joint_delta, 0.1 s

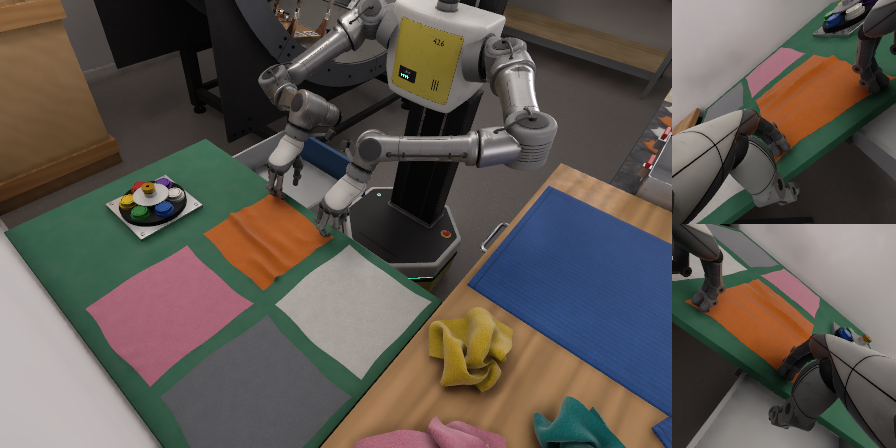R joints 55 32 -55 108 32 -94 71, 663 -63 838, -6 0 -100, 100 0 -6, 47, tips 13 19 134, 25 83 136, 7 82 135, -11 43 71. L joints 78 51 -77 92 -120 63 -118, 679 127 838, -6 0 -100, -100 7 6, 47, tips 13 -19 134, 25 -81 135, 7 -83 135, -11 -43 71. Torso joints 628. Base. Camera 1261 582 1593, -55 -43 -71, -65 75 6

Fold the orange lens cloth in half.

R498500500502504496500497t500500500i499494499m500500500r500500499 L499500499501503502499498t500500500i500502500m500501500r500500499 B500500500
